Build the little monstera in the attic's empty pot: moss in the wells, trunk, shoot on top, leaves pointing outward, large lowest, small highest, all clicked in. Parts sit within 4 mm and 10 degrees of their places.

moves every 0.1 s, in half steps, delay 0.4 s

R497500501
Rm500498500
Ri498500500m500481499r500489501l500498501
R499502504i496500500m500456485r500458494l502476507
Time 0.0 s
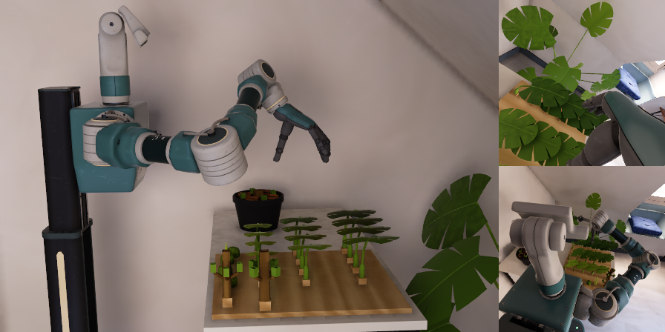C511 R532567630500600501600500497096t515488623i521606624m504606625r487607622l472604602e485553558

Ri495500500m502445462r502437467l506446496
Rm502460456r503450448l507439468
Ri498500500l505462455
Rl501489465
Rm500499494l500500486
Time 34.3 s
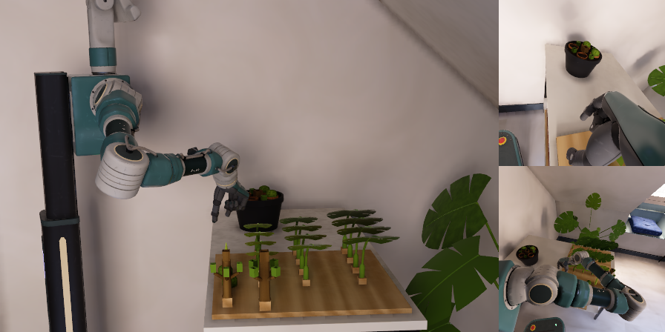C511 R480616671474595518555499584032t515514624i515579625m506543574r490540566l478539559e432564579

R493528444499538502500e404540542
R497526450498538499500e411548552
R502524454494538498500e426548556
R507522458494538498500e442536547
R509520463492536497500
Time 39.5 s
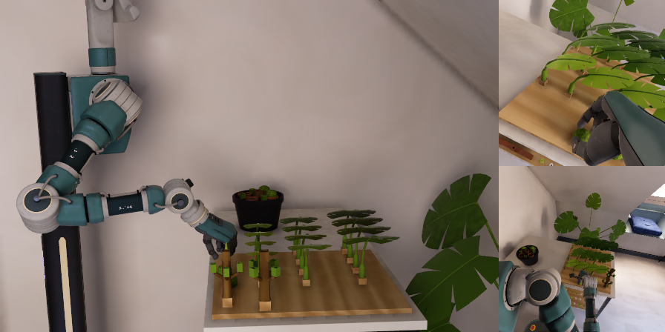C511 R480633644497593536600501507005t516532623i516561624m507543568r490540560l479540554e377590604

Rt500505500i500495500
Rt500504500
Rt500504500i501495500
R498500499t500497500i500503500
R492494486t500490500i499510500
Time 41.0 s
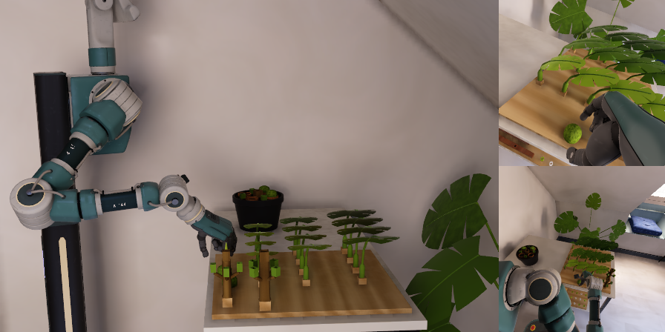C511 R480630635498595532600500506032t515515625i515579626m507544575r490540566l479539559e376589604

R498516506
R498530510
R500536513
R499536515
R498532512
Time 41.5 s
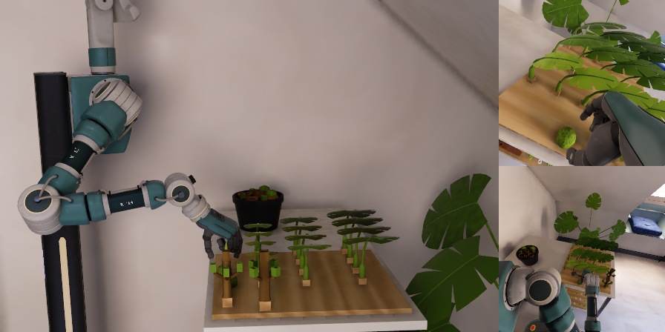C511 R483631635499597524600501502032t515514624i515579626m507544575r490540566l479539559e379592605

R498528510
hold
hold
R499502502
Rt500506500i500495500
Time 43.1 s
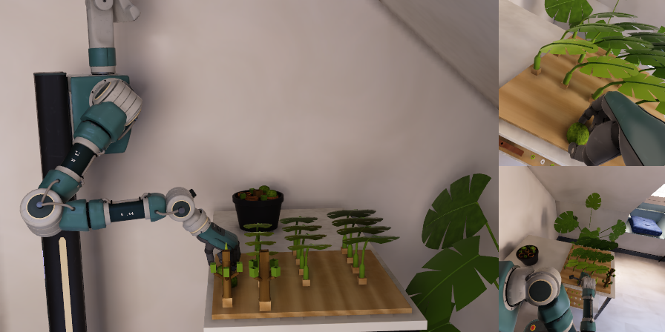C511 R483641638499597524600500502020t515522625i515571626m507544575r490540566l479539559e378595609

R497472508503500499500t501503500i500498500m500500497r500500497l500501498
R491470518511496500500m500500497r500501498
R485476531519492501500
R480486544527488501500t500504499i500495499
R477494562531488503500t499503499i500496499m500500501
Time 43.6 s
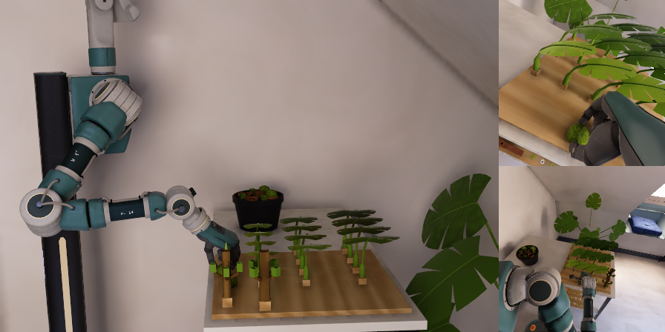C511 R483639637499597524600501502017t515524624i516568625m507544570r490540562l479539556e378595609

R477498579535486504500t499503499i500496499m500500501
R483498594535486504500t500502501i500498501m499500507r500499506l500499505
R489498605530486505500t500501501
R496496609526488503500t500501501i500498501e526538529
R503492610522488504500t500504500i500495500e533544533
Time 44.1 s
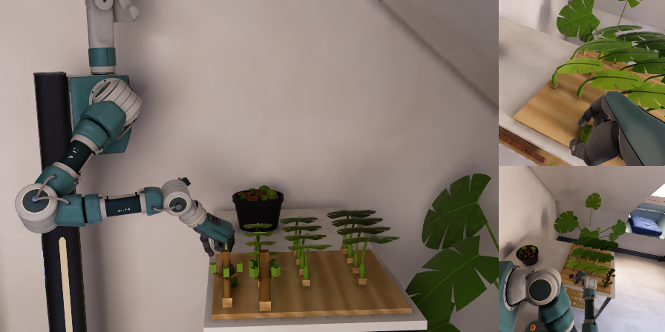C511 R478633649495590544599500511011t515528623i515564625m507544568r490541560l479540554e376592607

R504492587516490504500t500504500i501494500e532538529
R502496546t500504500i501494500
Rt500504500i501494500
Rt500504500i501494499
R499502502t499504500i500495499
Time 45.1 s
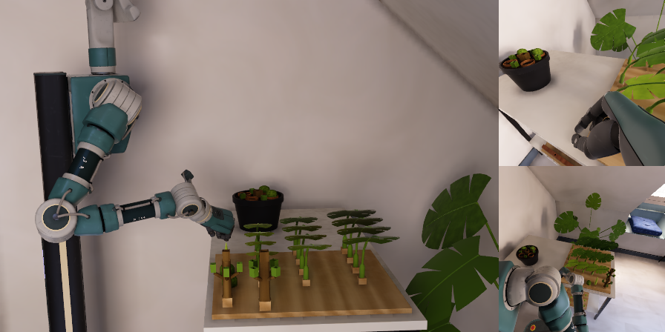C511 R476631680484575564597500524000t515537624i517552625m506544574r491540566l478539559e383601614

R497498414490512498500t500491500
R500496406485514499500
R504496401484518498500e474470489
R511498406479520499500e480482497
R517502423477520500500
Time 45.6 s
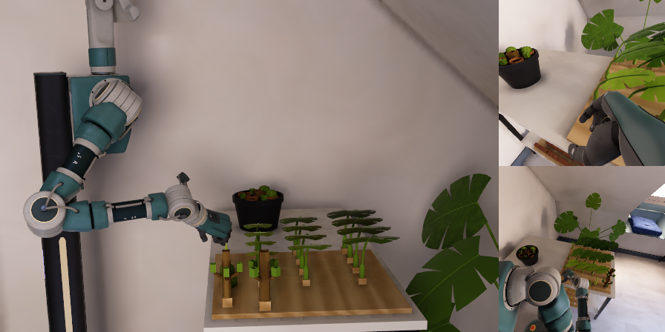C511 R475631668489577563598500518026t515518624i515576625m506544574r491540566l478539559e378596610

R521506442474520501500
R522506463472518500500
R521504482472516500500
R519502494474514501500
R517502500478512503500
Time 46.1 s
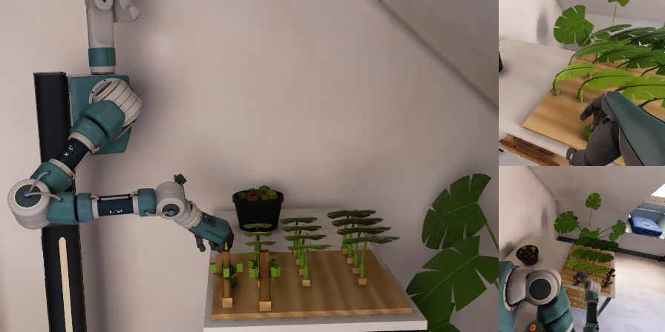C511 R477630643498586551600501502032t515514624i515579625m506544574r491540566l478539559e372589607

R512500502482508502500
R509498503487506502500
R506498502491504501500
hold
hold
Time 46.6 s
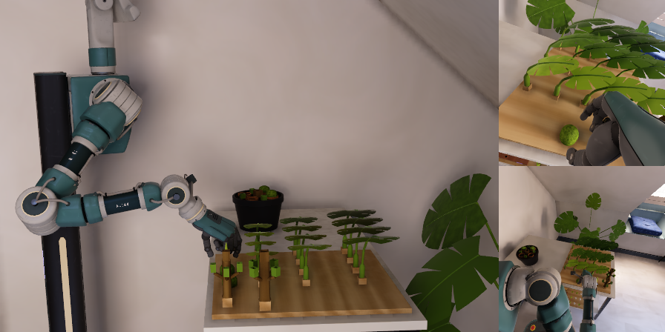C511 R483631637503595530599501488032t515514624i515579625m506544574r491540566l478539559e376595611

R499516508
R500530513
R500538513
R500538513
R500534513
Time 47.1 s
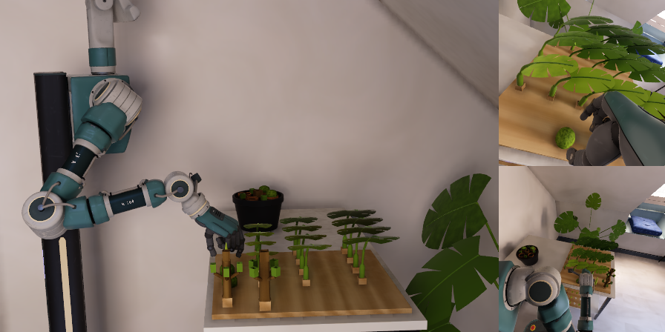C511 R484631637503597523599501485032t515514624i515579625m506544574r491540566l478539559e378597612

R500526511
R500516506
hold
hold
Rt500504500i500497500
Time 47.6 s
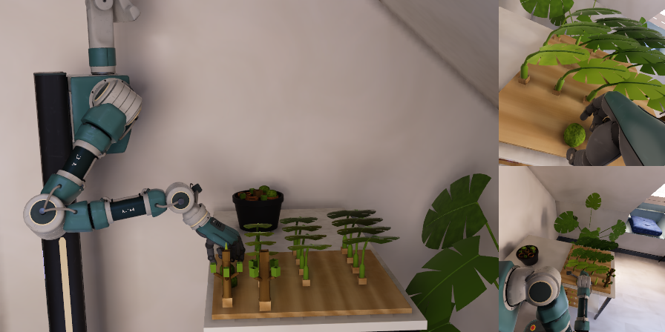C511 R484640640503597524599501485032t515514624i515579625m506544574r491540566l478539559e377600617

Rt500506500i500495500
Rt500506500
Rt500505500i500495500
Rt500504500i500495500
Rt500504500i500495500
Rt500504500i500495500
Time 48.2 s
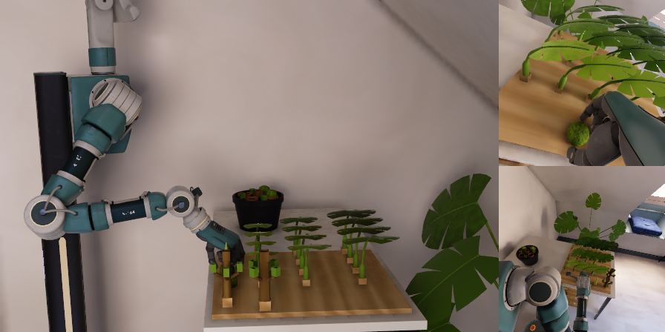C511 R484641640503597524599501485028t515517624i515577625m506544574r491540566l478539559e377600617

Rt500501500i500498500
Rt500505499i500494499m500500498r500501498l500500499
Rt500507498i500493498m500500497r500500497l501500497
Rt501509498i501491498m500500497
Rm500500497r500500497l501501497
Rm500500497r500500497
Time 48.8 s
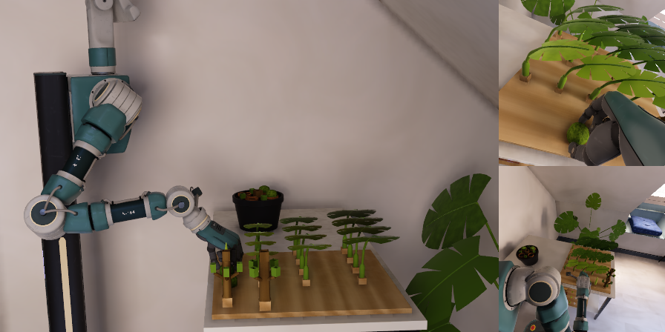C511 R484641640503597524599501485020t515523625i515571626m506544574r491540566l478539559e377600617

Rm500500497l500500498
Rt500508499i500492499m500500497r499500497l500500498
Rm500500497l500500498
Rm501500497r500501497l500501498
hold
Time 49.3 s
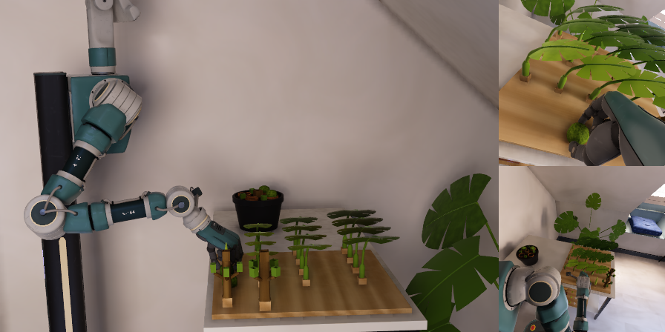C511 R484641640503597524599501485017t515524624i516569625m506544568r491540561l479540555e377600617

R500498500t500508498m500501498r500501498l500501498
R500494500t500510498i501491498m500501498r499501499
R499490502
R499490502
R499490502r500502499l500501500
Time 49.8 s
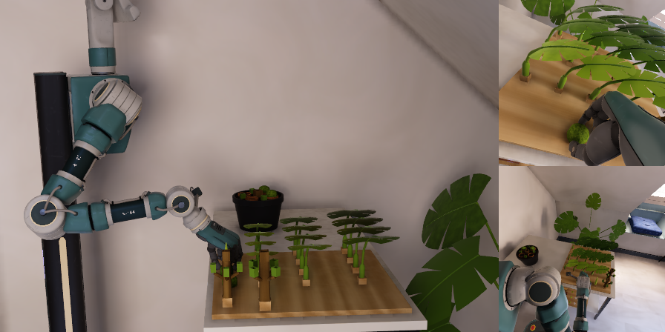C511 R484641640503597524599501485016t515525624i515568625m507544564r490541557l479541552e377600617

R500490500
hold
R499498502
hold
hold
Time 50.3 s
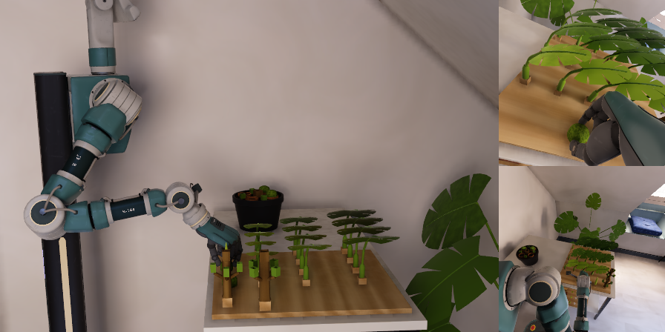C511 R484638640503597524599501485015t515526624i515568625m507545563r490543556l478542551e377600616

R499490504504498499500
R495480507509494499500
R490480509513492498500
R486490514518490498500
R484498520522488497500
R483504528524486498500
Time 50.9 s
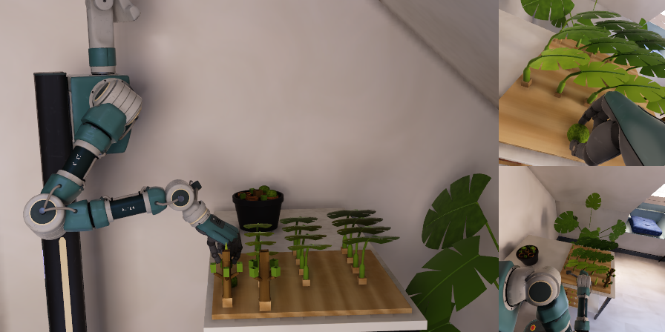C511 R484636640503597526599501486015t515526624i515568625m507545563r490543556l478542551e377599615

R482504538528484500500
R481504553530482498500
R480500572530480500500
R484496590527480501500
R491492601525482503500
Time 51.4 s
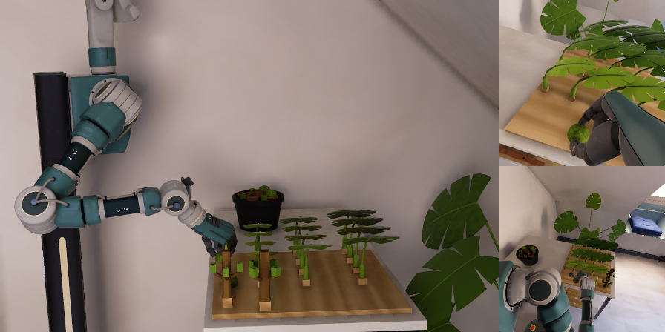C511 R480633646501590543600501497015t515527624i515568625m507545563r490543556l478542551e375594610

R496490605521482501500
R503488603516484502500
R509488599514484503500e547546530
R514486597510486502500
R517486593506488500500t500508498i502491498
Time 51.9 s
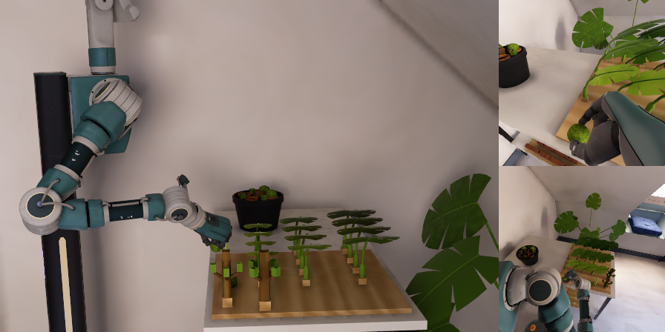C511 R476632668491577563599500514015t515527624i515568625m507545563r490543556l478542551e377594609

R521480595502490501500
R524474598498492499500
R527468601494494498500
R529464600491496497500
R530460598487498495500e589538577
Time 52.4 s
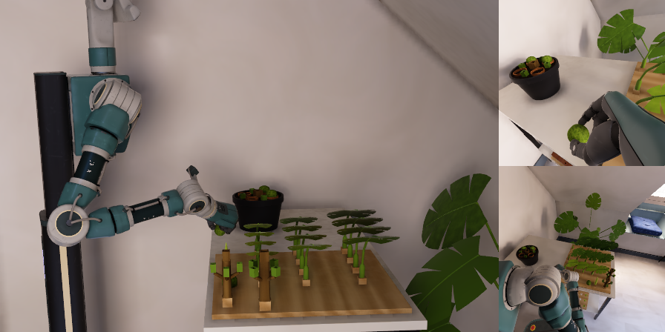C511 R478628693481571568596500527014t515527624i515567625m507545563r490543556l478542551e389605617

R526458599485502495500e599526568
R522458597481506495500e612514560
R521458599477510494500e627500559
R520464603473512492500e637486569
R517472604471514492500e637472580
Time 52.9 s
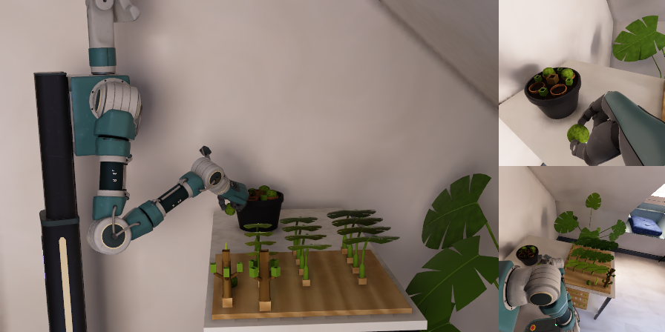C511 R486619719480576562595500531014t514527624i516567625m507545563r490543556l478542551e409617635

R516486602470514493500e629460585
R516496597472514494500e617450583
R514506584476514496500e594448575
R511512568481512495500e559458566
R508516554484508496500e526474558
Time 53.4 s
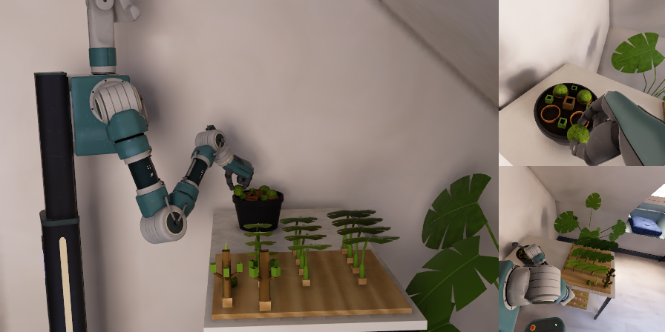C511 R491610745490589544598500521014t514527624i516567625m507545563r490543556l478542551e442616653

R504516542490506498500e507484550
R502512524494504500500
hold
hold
hold
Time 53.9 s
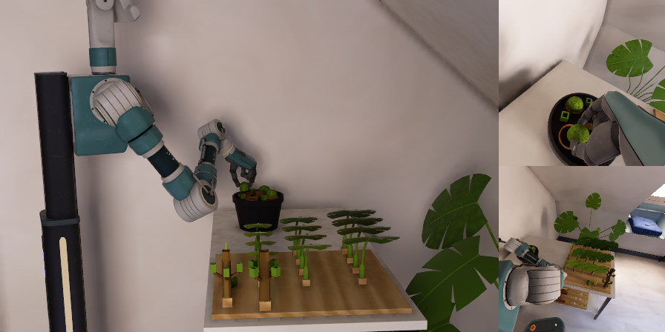C511 R495612763497596527599500511014t514527624i516567625m507545563r490543556l478542551e462605672

hold
hold
R496502499
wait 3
R498508499t502508498
R498516499
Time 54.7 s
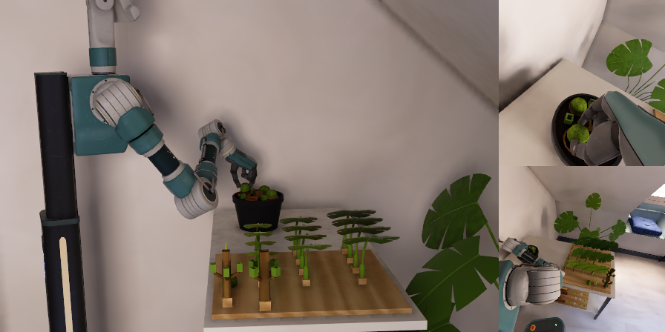C511 R495613765498597526600500509014t514527624i516567625m507545563r490543556l478542551e462604675

R498516499
R500512500
R499510502
R497512501
R496510499
R498510499
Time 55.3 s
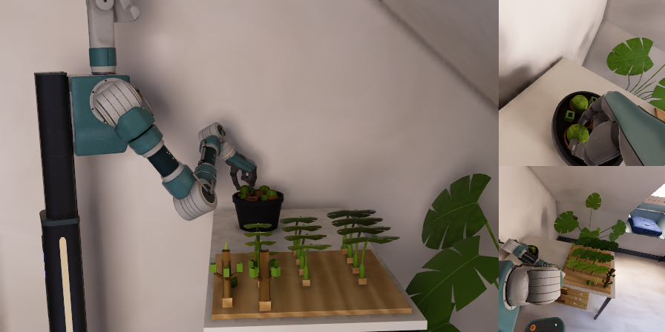C511 R496616765498597526600500509014t516527624i516567625m507545563r490543556l478542551e461605675

R498508499
Rt499507499
hold
hold
R498504499t499504499i500496499
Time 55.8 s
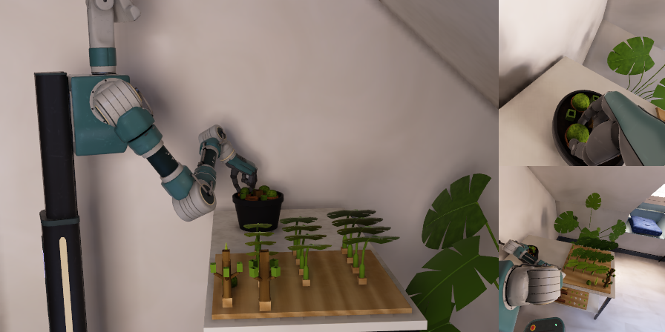C511 R496617765498597526600500509013t517527624i516567625m507545563r490543556l478542551e461605674

R498502499t500500499i500500501
Rt500499500i500501500
Rt500498500i500501500
R497500501t500498500i500502499
R497496501t500497500i500502500
R498480499t499492500i500507500m500499504r500498504l501498502
